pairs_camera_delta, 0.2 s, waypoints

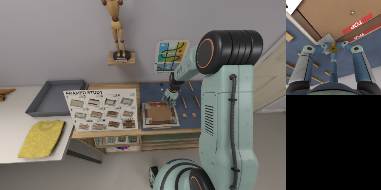R 196 56 811, 0 61 79, -49 -69 53, 19, tips 0 -17 146, 16 8 146, -15 10 146. Base. Camera 737, 0 -61 -80

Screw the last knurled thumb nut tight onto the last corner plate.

position x=+0 y=+0 z=+0 rotation rx=-0.5 ry=+15.8 rz=+20.7 grip=-14 thumb thumb_x=+0 thumb_y=+12 thumb_z=-5 index index_x=-17 index_y=-7 index_z=-9 middle middle_x=+14 middle_y=-12 middle_z=-9 | base forward=+0 left=+0 turn_left=+0.0
